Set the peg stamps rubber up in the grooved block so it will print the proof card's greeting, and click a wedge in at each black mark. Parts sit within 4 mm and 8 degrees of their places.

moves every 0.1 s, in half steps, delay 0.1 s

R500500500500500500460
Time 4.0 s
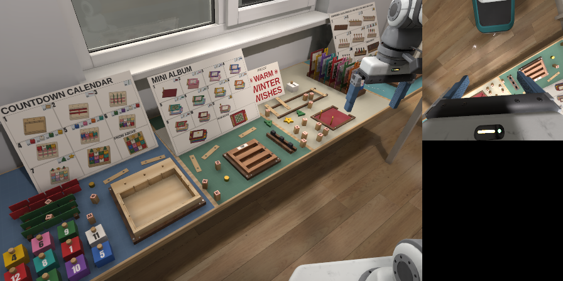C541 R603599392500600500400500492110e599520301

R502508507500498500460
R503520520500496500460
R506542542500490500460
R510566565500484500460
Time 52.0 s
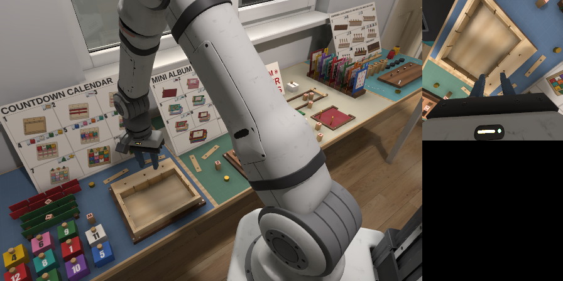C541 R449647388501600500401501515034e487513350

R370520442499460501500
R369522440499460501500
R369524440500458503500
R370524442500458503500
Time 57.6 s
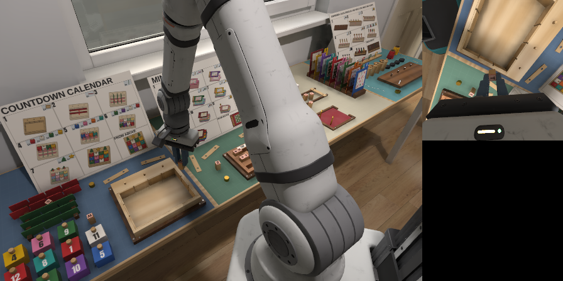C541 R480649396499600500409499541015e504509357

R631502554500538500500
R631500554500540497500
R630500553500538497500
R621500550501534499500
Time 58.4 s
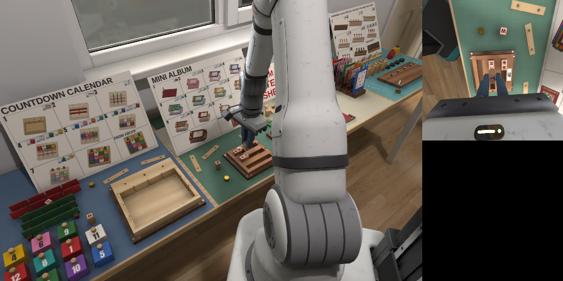C541 R531650416499600500442500582015e533511369

R506530506
R499518501500500500500
R499506501
hold
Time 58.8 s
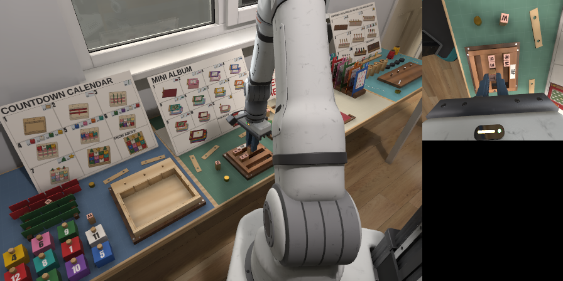C541 R534656418500600500445500583015e535515374

hold
R500506500
R500512500
R500518500
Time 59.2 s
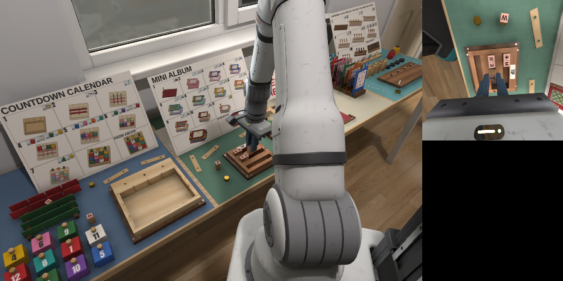C541 R534656418500600500445500583015e535516374

R500520500
R499522499
R499522499
R499518499
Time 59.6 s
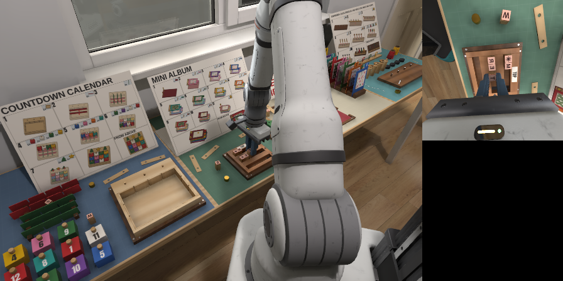C541 R534661418500600500445500583015e535518377

R499516499
R499510499
R499506499
hold
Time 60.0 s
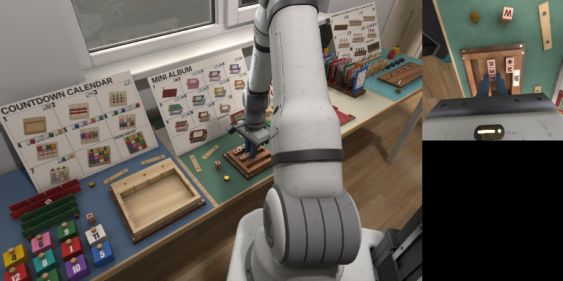C541 R534664417500600500445500583015e535521379

hold
R500502500500500500512
hold
hold
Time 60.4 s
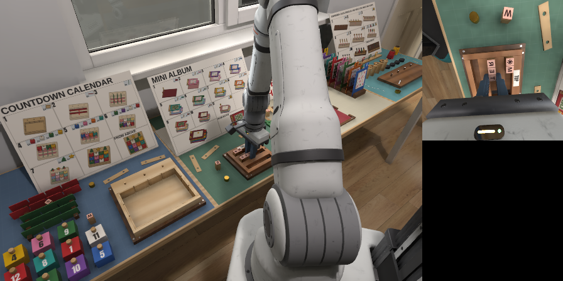C541 R534664417500600500445500583017e534521379

hold
hold
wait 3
R500484500
R497464500
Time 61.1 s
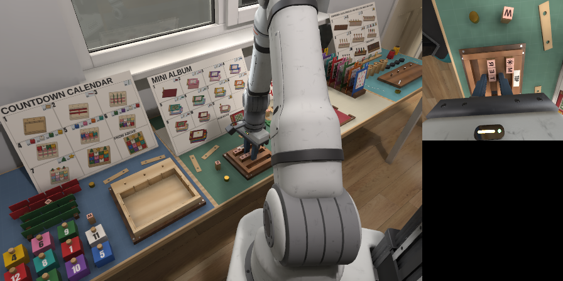C541 R534664417500600500445500583027e534521379

R484438496500496500500
R469422489500490500508
R439436480500482500500
R408462472500474500500
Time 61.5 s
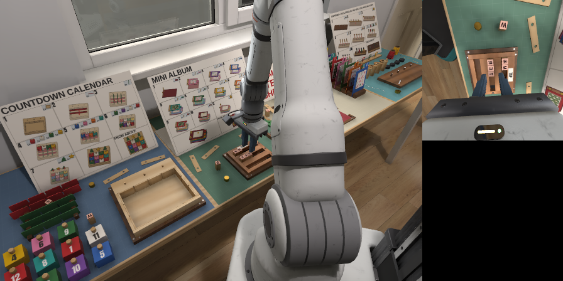C541 R530652417500600501442499581028e533513371

R385484467499468499500
R373494461497464500500
R369498460499462501500
R368500461500464503500
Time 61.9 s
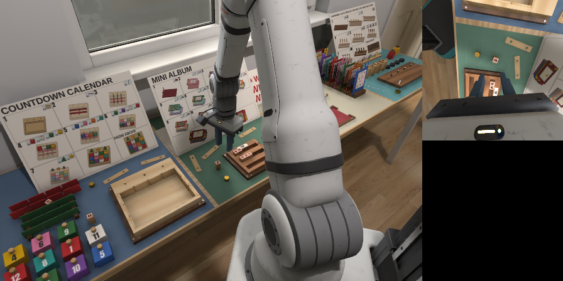C541 R507647410500600500425500566035e519508364

R368500461500464503500
R369500460499462501500
R368502461500462500500
R366502460500462500500
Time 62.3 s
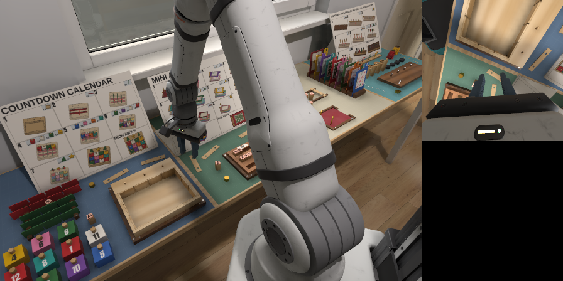C541 R478647401500600500409500542035e504510358

R366500460499462501500
R368502461499462501500
R368506461500462503500
R368512461500464503500
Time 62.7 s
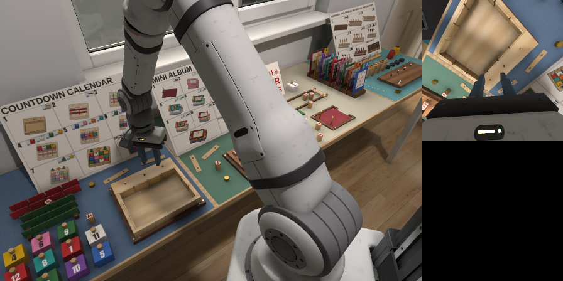C541 R450647393501600500401501515035e488514353

R369516460499464501500
R369520460499462501500
R368522461499462501500
R368522461501462501500
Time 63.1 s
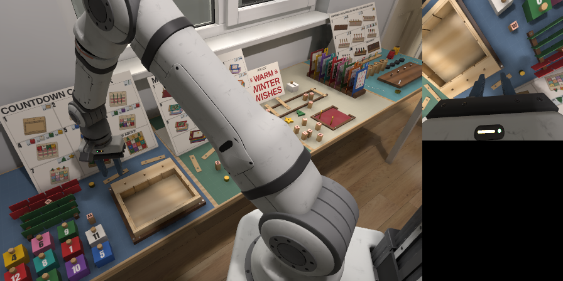C541 R421650384500600500401500487035e473523348

R368522461501462501500
R371522461499464501500
R381520465499466501500
R398518471500470503500
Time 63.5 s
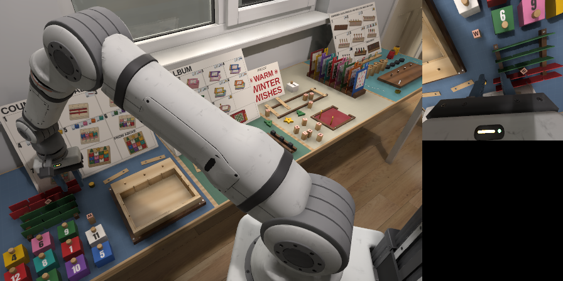C541 R392654376501600500408500460035e458539343

R426514479500480503500
R456510488501488501500
R480504495
R496500499499498501500
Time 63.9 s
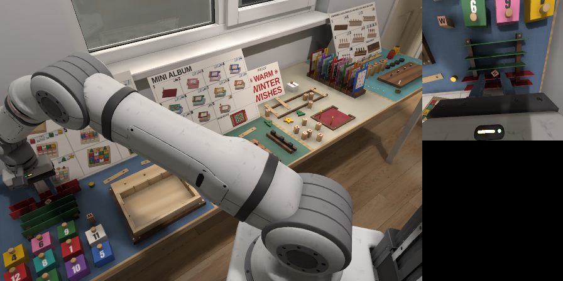C541 R376658371500600500416500445035e450552340

hold
hold
R499510501
R499522501
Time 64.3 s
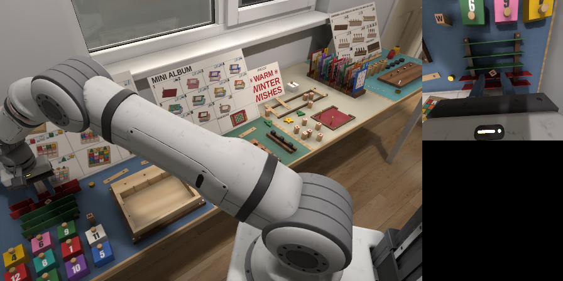C541 R375658371500600500417500444035e449553340

R500528503500502500500
R501528501
R500524500
R500518500
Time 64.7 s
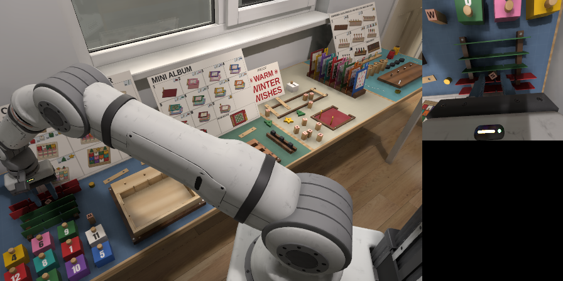C541 R375663371500600500416500445035e448557340

R500512500
hold
hold
R500500500500500500472
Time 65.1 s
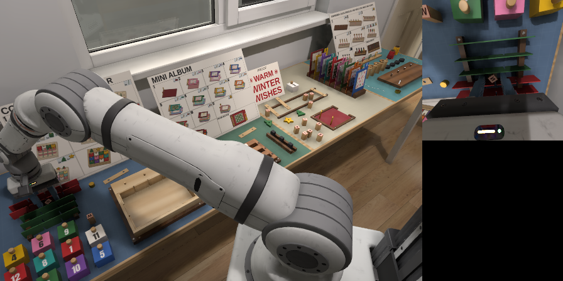C541 R375666371500600500416500445035e448559341

hold
hold
hold
hold
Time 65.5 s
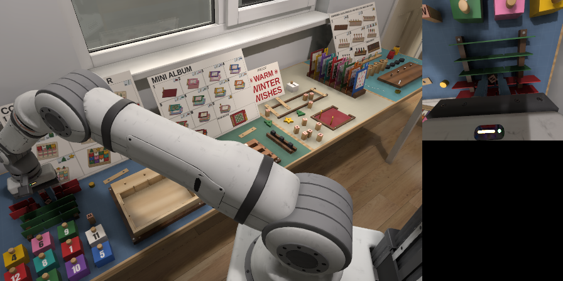C541 R375666371500600500416500445016e448559341

hold
hold
hold
R500490500
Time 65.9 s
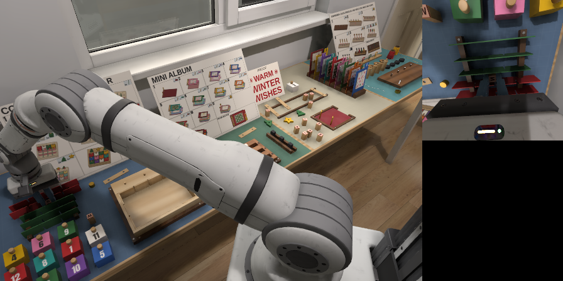C541 R375666371500600500416500445015e448559341

R500480500
R501464499
R503454500
R504446501
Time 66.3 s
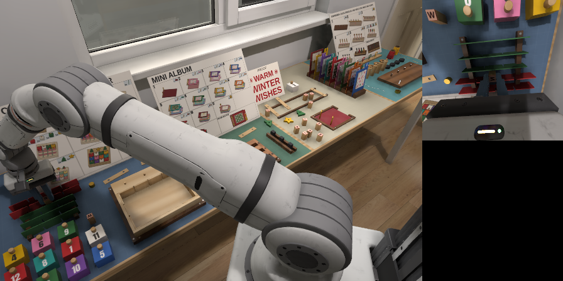C541 R375661371500600500416499445015e448556340

R510446504501502499500
R530452509500508500500
R557464516500516500500
R587480528500524500500
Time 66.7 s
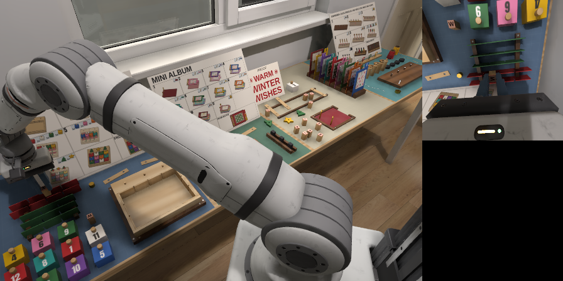C541 R379650373499600500414500449015e452547340

R610492533499530499500
R622498537499534499500
R628500540500536500500
R629500541501536499500
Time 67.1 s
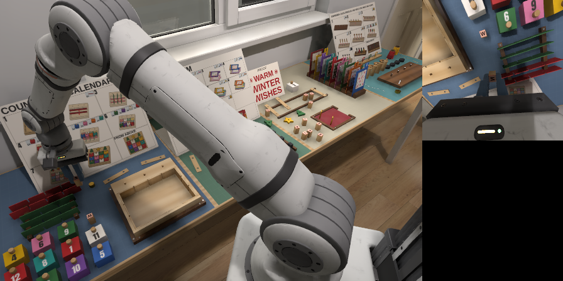C541 R403648380499600500405499470015e463531344

R631500540500536497500
R629500539499536499500
R628500540500536500500
R628498540501536499500
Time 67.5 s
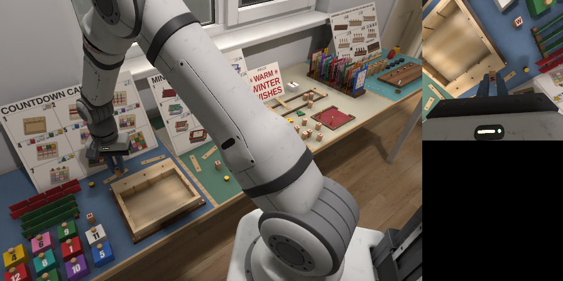C541 R432649388499600500400499497015e477520349

R628500540500534497500
R628500540499534499500
R629500541500536500500
R631500540501536499500
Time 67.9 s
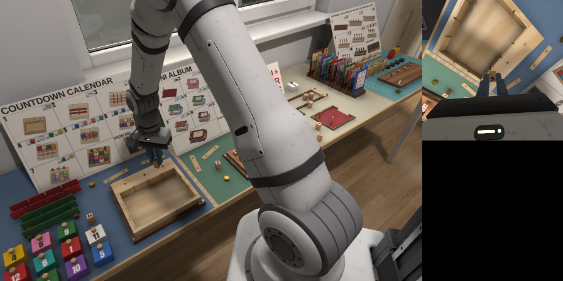C541 R460649397499600500403499524015e492514355

R631500540500536497500
R629500541500536497500
R629500541501536499500
R628500540501534499500
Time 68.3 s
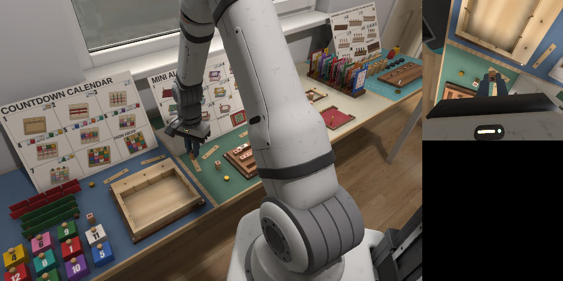C541 R488649405499600500413500549015e507511361

R629500541500534500500
R629500541499536499500
R628500540500536497500
R617500537501532499500
